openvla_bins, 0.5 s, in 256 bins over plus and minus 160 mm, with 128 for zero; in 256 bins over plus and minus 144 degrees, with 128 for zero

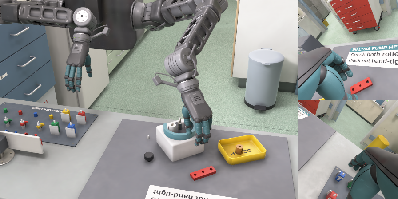R -238 -66 1271, 3 86 50, -27 49 -83, 96, tips 15 -12 123, 21 106 124, 4 106 125, -13 107 122. L 133 108 1040, 3 86 51, -47 -44 77, 38, tips 15 -20 124, 24 -73 125, 7 -74 125, -10 -40 66. Camera 753, -3 -86 -50

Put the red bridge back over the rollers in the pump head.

128 128 128 128 128 128 255 128 128 128 128 128 128 128 128 128 128 128 128 145 175 129 128 130 129 102 128 128 128 128 128 128 128 128 128 128 128 128
